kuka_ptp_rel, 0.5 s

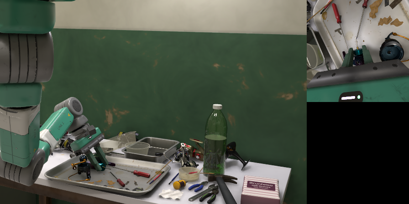R joints -50 29 35 85 -48 -101 -69, 516 120 779, 20 -48 -86, -93 20 -32, 27. Torso joints 116. Camera -611 -563 1236, 90 39 -17, 41 -91 3

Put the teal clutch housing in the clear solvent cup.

PTP_REL {A1 0.25, A2 -1.16, A3 0.33, A4 2.00, A5 0.81, A6 -0.24, A7 -1.11}
GRIP(0.0)
